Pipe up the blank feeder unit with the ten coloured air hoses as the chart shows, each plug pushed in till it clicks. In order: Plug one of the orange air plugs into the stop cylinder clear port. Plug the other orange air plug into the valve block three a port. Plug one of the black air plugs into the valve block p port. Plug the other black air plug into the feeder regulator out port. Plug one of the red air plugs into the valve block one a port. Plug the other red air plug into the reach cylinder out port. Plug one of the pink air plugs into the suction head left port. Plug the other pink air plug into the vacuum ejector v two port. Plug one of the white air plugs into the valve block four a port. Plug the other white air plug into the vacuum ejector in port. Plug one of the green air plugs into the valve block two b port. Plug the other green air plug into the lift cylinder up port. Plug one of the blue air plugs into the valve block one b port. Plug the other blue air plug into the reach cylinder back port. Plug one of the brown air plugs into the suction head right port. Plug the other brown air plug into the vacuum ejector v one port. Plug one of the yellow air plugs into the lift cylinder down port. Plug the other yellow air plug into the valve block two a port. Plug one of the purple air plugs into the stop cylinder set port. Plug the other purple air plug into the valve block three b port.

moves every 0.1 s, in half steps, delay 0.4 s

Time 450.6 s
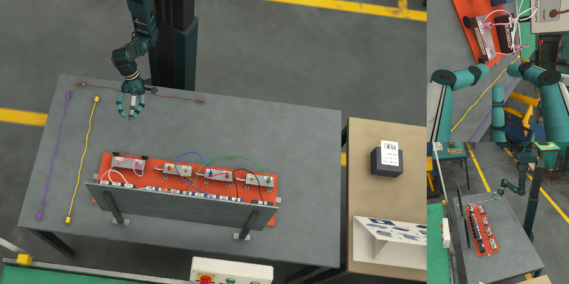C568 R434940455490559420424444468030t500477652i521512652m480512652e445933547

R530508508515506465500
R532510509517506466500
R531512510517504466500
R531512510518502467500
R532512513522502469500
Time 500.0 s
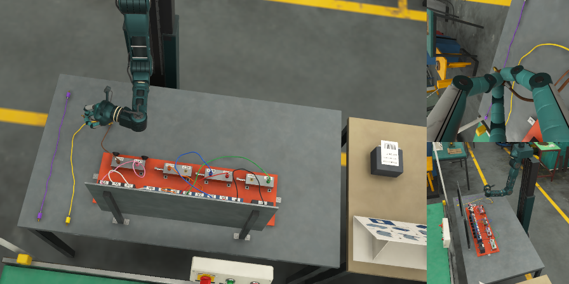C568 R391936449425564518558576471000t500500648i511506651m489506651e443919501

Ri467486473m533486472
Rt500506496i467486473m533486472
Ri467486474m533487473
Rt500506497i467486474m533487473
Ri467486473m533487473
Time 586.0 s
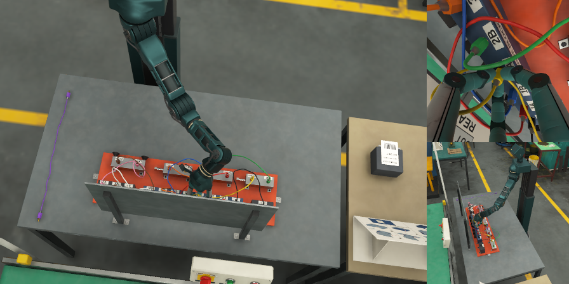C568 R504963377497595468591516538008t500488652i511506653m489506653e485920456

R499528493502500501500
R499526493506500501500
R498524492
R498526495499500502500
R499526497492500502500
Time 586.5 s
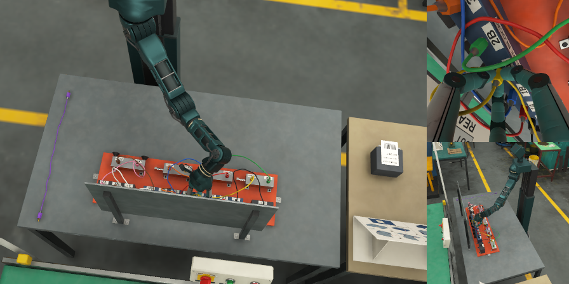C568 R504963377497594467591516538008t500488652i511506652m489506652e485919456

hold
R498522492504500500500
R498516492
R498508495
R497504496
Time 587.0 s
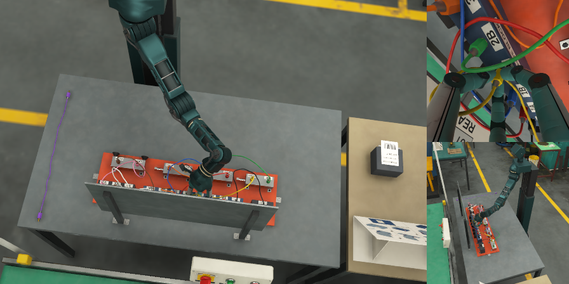C568 R504964377496594465591517537008t500488652i511506652m489506652e485921457

R499500497
R499498497
hold
hold
R499504497
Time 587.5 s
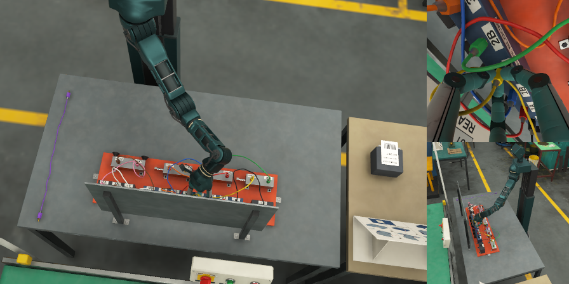C568 R504963377496595468591516538008t500488652i511506652m489506652e485920456

R499508497i469482475m531482475
Rt500516490i476486483m523487483
R499508497t500503497i493496495m507496495
Rt500493500i505503499m494503499
Rt500491501i507504500m492505500
Rt500491502i507504501m492505501
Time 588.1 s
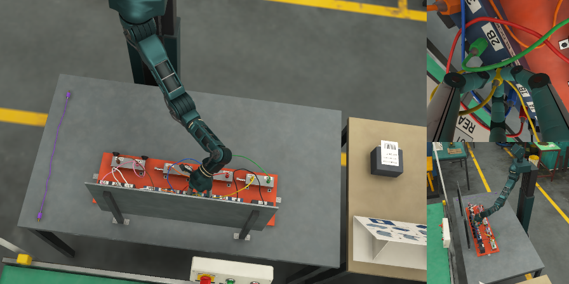C568 R504963377496595468591516538008t500488652i511506652m489506652e485920456

Rt500496501i505503501m493504501
Ri505503502m495503501
Rt500501500
Ri505503502
hold
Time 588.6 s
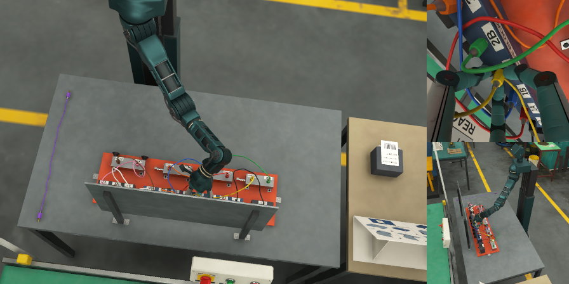C568 R504964377496595468591516538023t500478653i516509651m483510652e485920456

Ri506504503
Rm499500501
Rt500497499i510506503m497502500
R500498500493502501500t500491500i516509503m491505500
R500494500483502502500t500490500i520511503m489506500
R501494503480500503500t500493500i519511502m489506500
R503494504480500503500i516509502
R503496502483502502500i513508502
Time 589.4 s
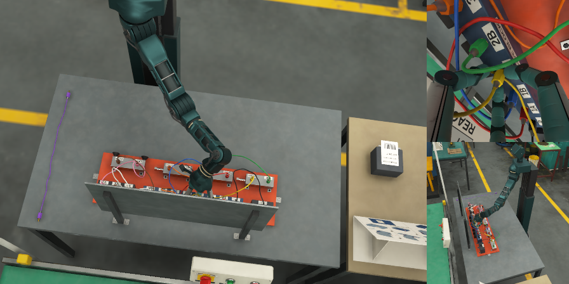C568 R504963377496594466591517537031t500476652i519511652m478513652e485921457

R503500502488502500500
R504502500m499501500
R510504499497500501500i507504501m500500501
R515504497i506504502m501499500
R521504496i505503502
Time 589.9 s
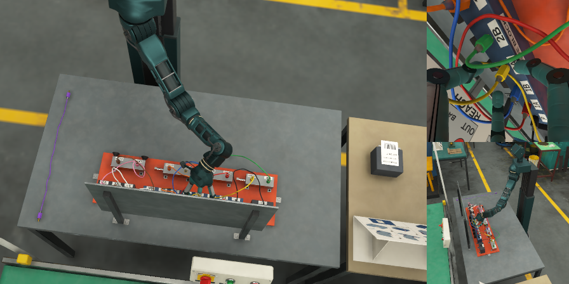C568 R504961377494587451591524533052t500469652i531518652m469518652e485927462

R522504494i504502502m501499500
R521504491i504502502m501500500
R517506486i503502502
R511506481i503502502
R506504481i503501502
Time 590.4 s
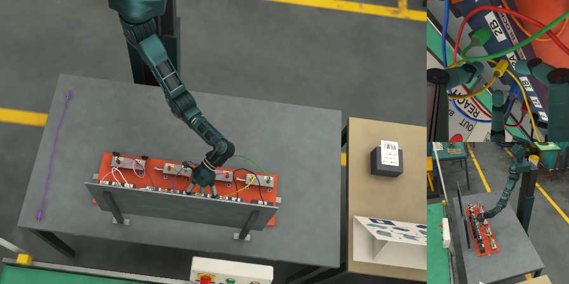C568 R507961376493587451591525533049t500469652i531518652m472516652e487925462

R502504480i502501502m498501501
R500506479
R500506479i502501501
R497504480i502501501
R495506481i501501501
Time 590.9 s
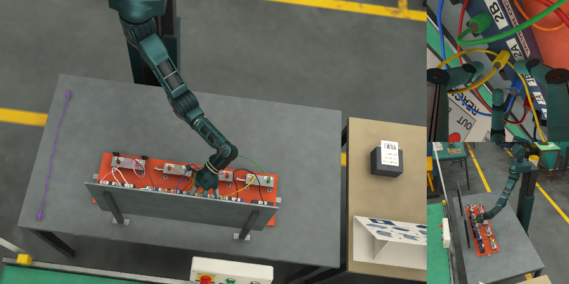C568 R509961373494587451591525533047t500469652i529517653m474515652e489920459

R497506485
Ri500500501
R501504503
R502504513i499499500
R502502522
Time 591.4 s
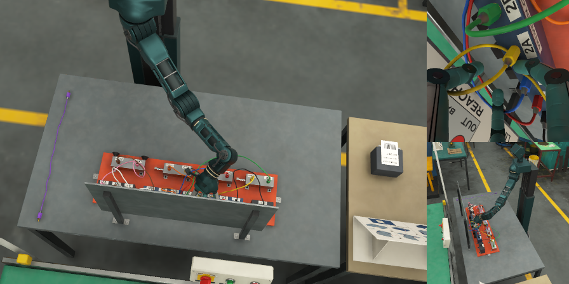C568 R509961369494587451591525533048t500469652i529517653m473516653e489916456

R501500528
R494498527
R487498523m501500500
R481500517i500500499
R480502512503500499500t500503500i496498499m503498499
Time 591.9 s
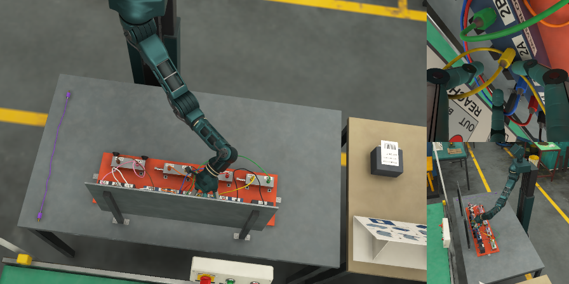C568 R509961373494587451591525532047t500469652i527516653m472516653e488921459

R484504505510500499500t500503499i495497498m505497498
R488506500520498497500t500509497i487492495m513493495
R494506499526498498500t500504500i497498500m503498500
R497504498524498497500i499499502m501499502
R500502500514500499500t500501502i501500503m499500503
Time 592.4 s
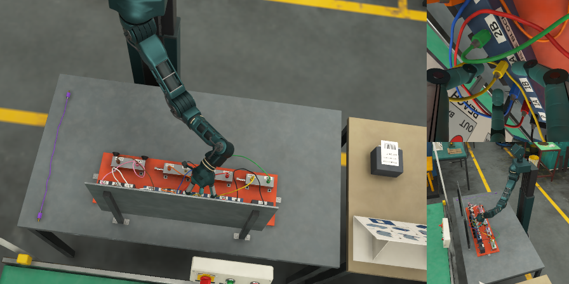C568 R505961377495588453591523533042t500471652i525514652m474515652e485926462

Rt500503501i498499501m502499501
Rt500502500i499499500m502499500
Rt500509496i487493494m513493494
Rt500502500i499499500m502499500
Rt500506498i493496497m507496497
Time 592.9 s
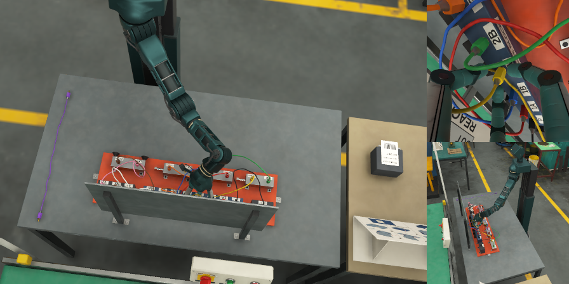C568 R504963377496595468591517537030t500476653i520511653m480512653e485920456

Rt500497502i505503503m495503503
Ri504502502
hold
hold
hold
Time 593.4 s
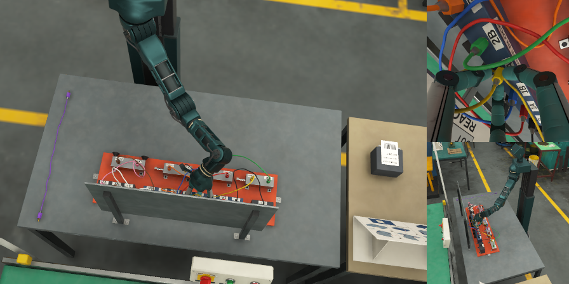C568 R504963377496595468591517537016t500482651i514508650m486508650e485920456

R498500499498500499500
R500502500t500503500i497498500m503498500
R500502500497500501500t500505500i495497500m505497500
Rt500505500
Rt500505500i495497500m505497500
Rt500505500i499500500m505497500
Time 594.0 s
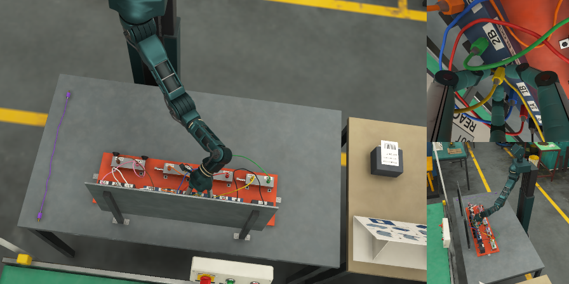C568 R504963377496594467591517537025t500479652i518510653m482510653e485920457

Rt500505500m505497499
Rt500501499i497498498m502499498
Rt500509494i484491491m513492491
Rt500517490i475486484m522487484
Rt500517490i476486484m523487484
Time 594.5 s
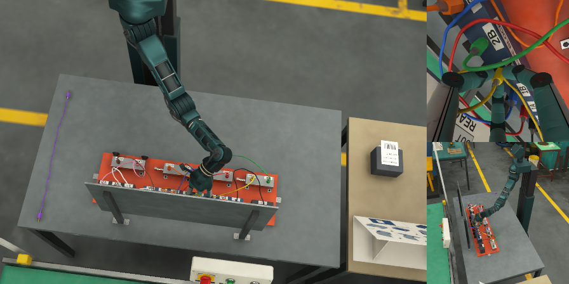C568 R504963377496594466591517537013t500486653i514508653m488507653e485921457

Rt500517491
R499498497503500499500
Rt500517490i476486484m523487484
R499502497t500518490i475486483
R499506497500500500500t500520488i473484480m526485481
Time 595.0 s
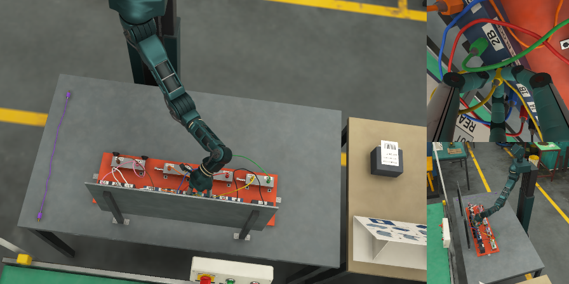C568 R504963377496594466591517537009t500488651i512507652m490506652e485921457

R500512496t500522486i470483477m529484478
R498516495t500523486m529483477
R498520495
R498524495
R498526495
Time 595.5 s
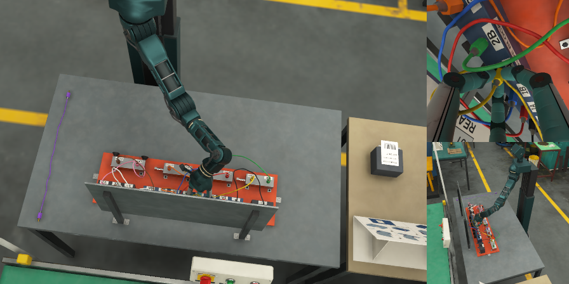C568 R504963377496595468591516537008t500488651i512507652m490506652e485919456

R498524495
R500516496
R499506497
R499500497
R499496497
